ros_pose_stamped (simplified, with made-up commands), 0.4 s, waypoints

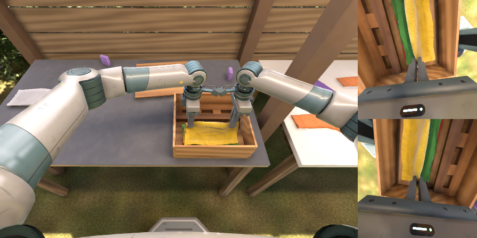R 570 -238 99, -11 1 -99, 99 -1 -11, 8. L 571 -53 99, -11 0 -99, -99 1 11, 5. Base. Head 0 54. Camera 130 -2 755, 58 0 -81, 0 -100 0
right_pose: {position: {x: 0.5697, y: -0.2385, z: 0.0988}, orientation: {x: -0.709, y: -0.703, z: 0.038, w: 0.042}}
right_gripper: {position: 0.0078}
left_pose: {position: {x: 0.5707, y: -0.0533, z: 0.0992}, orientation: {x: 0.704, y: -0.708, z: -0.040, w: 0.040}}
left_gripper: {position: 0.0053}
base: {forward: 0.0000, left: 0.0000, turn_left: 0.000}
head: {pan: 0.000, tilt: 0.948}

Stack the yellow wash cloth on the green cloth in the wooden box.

right_pose: {position: {x: 0.5863, y: -0.2386, z: 0.0730}, orientation: {x: -0.708, y: -0.703, z: 0.044, w: 0.046}}
right_gripper: {position: 0.0056}
left_pose: {position: {x: 0.5878, y: -0.0534, z: 0.0727}, orientation: {x: 0.703, y: -0.708, z: -0.045, w: 0.044}}
left_gripper: {position: 0.0041}
base: {forward: 0.0000, left: 0.0001, turn_left: 0.000}
head: {pan: -0.002, tilt: 0.949}
